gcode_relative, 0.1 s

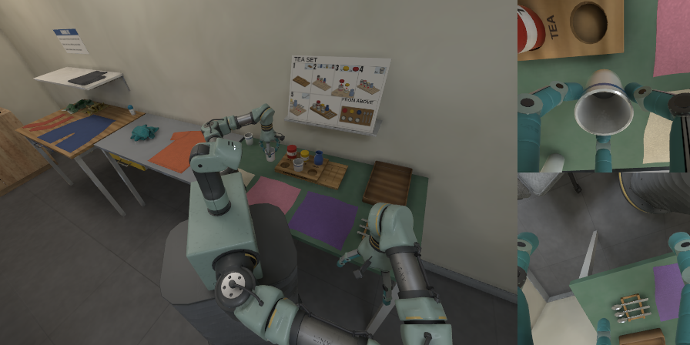R 410 -190 197, 0 0 -100, 0 100 0, 142, tips 0 -82 147, 71 41 147, -71 41 147. L 275 585 114, 0 0 -100, -27 -96 0, 51, tips 0 34 146, 29 -17 146, -29 -17 146. Base. Camera 120 -455 892, 5 75 -66, 98 -18 -13

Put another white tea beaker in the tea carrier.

T2 G91 G1 X7.9 Y-4.2 Z-0.5 A-0.1 B0.3 C-1.3 S36.1
